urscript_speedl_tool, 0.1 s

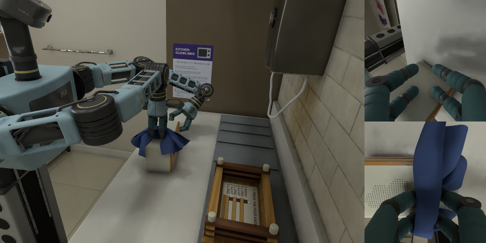R -76 428 762, 0 100 -1, -11 -1 -99, 2, tips 19 -4 132, 19 14 132, -19 9 131, -19 -9 132. L -28 506 953, -65 63 -42, 72 68 -9, 18, tips 19 17 131, 19 -17 131, -19 -18 132, -19 17 131. Base. Camera 563, 1 45 90, 100 -2 0

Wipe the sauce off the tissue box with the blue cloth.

speedl(in_tool([0.008, 0.085, -0.005, 0.00, 0.00, 0.00]), a=5) # right
rq_move(255) # right
set_thumb([0.000, 0.000, 0.000]) # right
set_index([0.000, 0.000, 0.000]) # right
set_middle([0.000, 0.000, 0.000]) # right
set_ring([0.000, 0.000, 0.000]) # right
speedl(in_tool([0.000, 0.000, 0.000, 0.00, 0.00, 0.00]), a=5) # left
rq_move(214) # left
set_thumb([0.000, 0.000, 0.000]) # left
set_index([0.000, 0.000, 0.000]) # left
set_middle([0.000, 0.000, 0.000]) # left
set_ring([0.000, 0.000, 0.000]) # left
set_base([0.000, 0.000, 0.00])
